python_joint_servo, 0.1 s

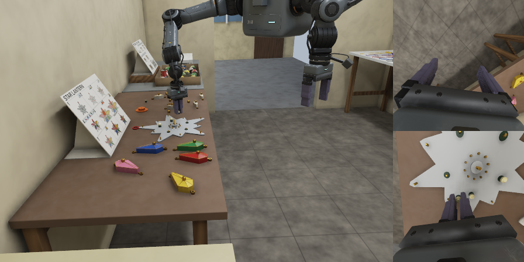R joints 78 37 -115 94 -59 -11 -120, 444 -221 62, 0 0 -100, 100 -8 0, 13. L joints -4 108 -17 129 -62 1 37, 300 450 244, 0 0 -100, 100 0 0, 94. Torso joints 666. Base. Camera 1183 987 545, -53 -75 -39, -81 59 -4
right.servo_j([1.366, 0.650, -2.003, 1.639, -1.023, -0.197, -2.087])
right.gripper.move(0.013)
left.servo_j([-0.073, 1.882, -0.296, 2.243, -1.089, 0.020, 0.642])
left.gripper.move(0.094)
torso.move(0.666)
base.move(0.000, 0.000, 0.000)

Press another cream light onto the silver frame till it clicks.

right.servo_j([1.351, 0.565, -2.010, 1.656, -1.027, -0.227, -1.989])
right.gripper.move(0.000)
left.servo_j([-0.074, 1.881, -0.296, 2.244, -1.089, 0.019, 0.643])
